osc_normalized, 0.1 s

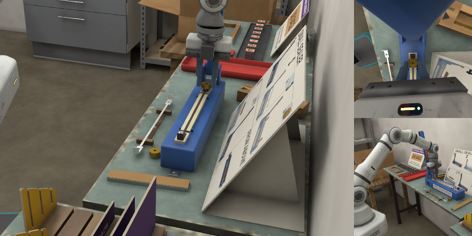R 703 -78 91, -1 0 -100, 96 -27 -1, 26. Base. Camera 506 -1198 592, 10 88 -47, 100 -9 4

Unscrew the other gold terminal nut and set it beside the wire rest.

[0.005, 0.000, 0.000, 0.002, -0.001, 0.348, 0.64, 0.000, 0.000, 0.000]
